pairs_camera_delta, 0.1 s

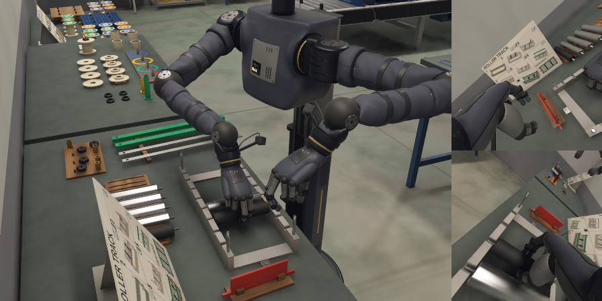R 44 172 1294, -1 83 56, 33 53 -78, 33, tips 15 21 125, 24 69 126, 6 69 126, -10 43 56, -22 41 51. L 138 110 1020, 2 87 49, 94 -18 29, 43, tips 15 -18 124, 23 -76 125, 6 -75 125, -10 -40 66, -21 -39 60. Base. Camera 830, -2 -87 -49

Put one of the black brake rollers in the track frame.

R: position x=+0 y=+0 z=+0 rotation rx=+0.1 ry=+0.0 rz=+0.0 grip=+4 thumb thumb_x=+0 thumb_y=-2 thumb_z=+0 index index_x=+0 index_y=+3 index_z=+0 middle middle_x=+0 middle_y=+3 middle_z=+0 ring ring_x=+0 ring_y=+0 ring_z=+0 little little_x=+0 little_y=+0 little_z=+0 | L: position x=+0 y=+0 z=+0 grip=+1 thumb thumb_x=+0 thumb_y=+0 thumb_z=+0 index index_x=+0 index_y=+0 index_z=+0 middle middle_x=+0 middle_y=+0 middle_z=+0 ring ring_x=+0 ring_y=+0 ring_z=+0 little little_x=+0 little_y=+0 little_z=-1 | base forward=+0 left=+0 turn_left=+0.0
